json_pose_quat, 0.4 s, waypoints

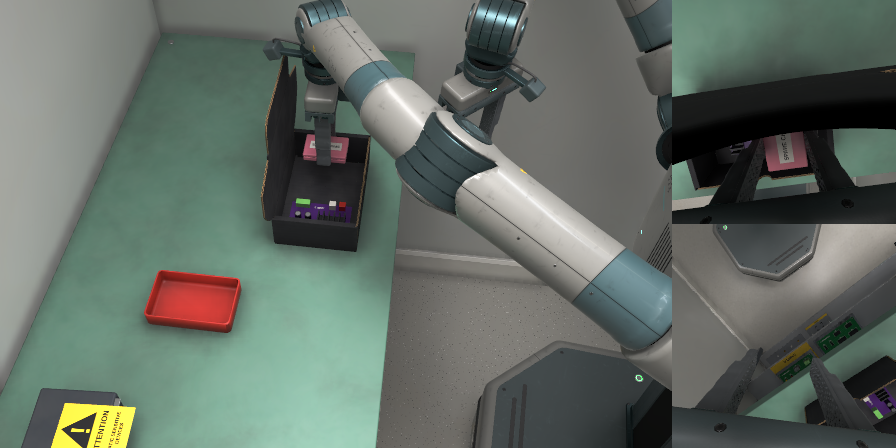R 431 -151 146, 3 -6 -100, 67 75 -3, 70. L 672 -138 102, 0 0 -100, 10 -100 0, 50. Base. Camera 449 742 1029, 14 -60 -79, -97 -22 0
{"right": {"position": [0.431, -0.151, 0.146], "rotation": [0.026, 0.356, 0.934, -0.024], "gripper": 0.070}, "left": {"position": [0.672, -0.138, 0.102], "rotation": [0.000, -0.999, -0.048, 0.001], "gripper": 0.050}, "base": [0.000, 0.000, 0.000]}

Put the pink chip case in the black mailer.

{"right": {"position": [0.431, -0.151, 0.145]}, "left": {"position": [0.672, -0.136, 0.081], "rotation": [0.000, -0.999, -0.045, 0.001], "gripper": 0.045}}
